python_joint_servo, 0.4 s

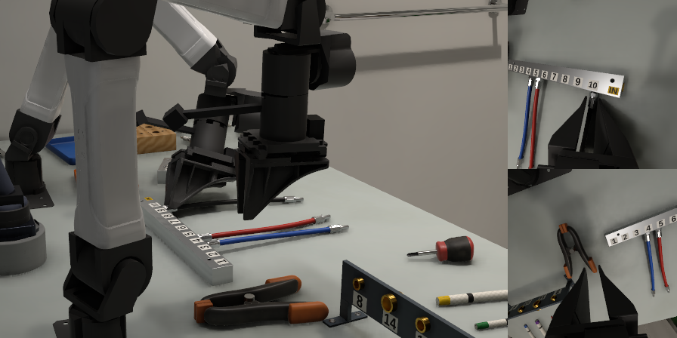R joints 19 -1 106 76 90 23, 266 -210 920, -2 0 -100, 8 100 0, 21. L joints 23 22 113 53 55 21, 260 97 822, -33 -48 -81, -10 87 -47, 19. Camera -97 -1124 1278, 36 88 -30, 93 -37 2
right.servo_j([0.330, -0.011, 1.846, 1.324, 1.564, 0.406])
right.gripper.move(0.021)
left.servo_j([0.398, 0.378, 1.977, 0.928, 0.967, 0.367])
left.gripper.move(0.019)

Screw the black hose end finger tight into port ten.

left.servo_j([0.626, 0.597, 1.583, 1.340, 1.439, 0.737])
